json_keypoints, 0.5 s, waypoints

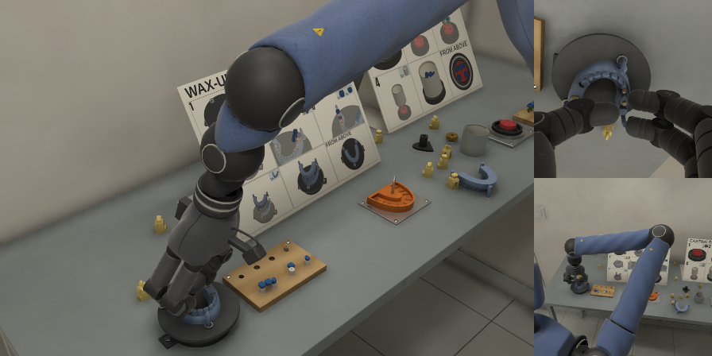R 558 187 72, 20 24 -95, -49 87 12, 6, tips 0 -15 159, 15 14 161, -15 14 160. Base. Camera -38 364 658, 75 -39 -54, -47 -88 -1
{"arm": {"points": [534.4, 158.2, 186.5, 564.2, 175.3, 70.7, 551.4, 198.0, 73.8], "thumb": [0.0, -15.2, 158.6], "index": [15.2, 13.7, 160.6], "middle": [-15.2, 13.5, 160.0]}, "base": [0.0, 0.0, 0.000]}

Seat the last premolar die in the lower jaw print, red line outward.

{"arm": {"points": [628.1, -18.0, 194.5, 633.0, 16.0, 78.8, 609.6, 27.5, 84.2], "thumb": [0.0, -14.8, 158.7], "index": [15.2, 13.3, 160.5], "middle": [-15.2, 13.8, 160.2]}, "base": [0.0, 0.0, 0.001]}
